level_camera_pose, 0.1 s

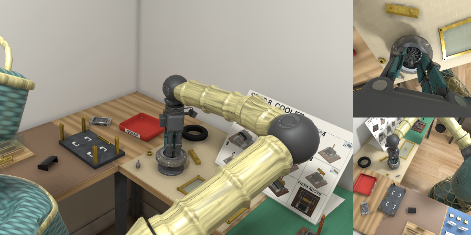R 27 731 1153, 0 100 0, 17 0 -99, 38. Camera 820, 3 47 88, 100 -6 0
R507683538500600500517500401038

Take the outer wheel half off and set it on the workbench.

R507683538501600500517500401000
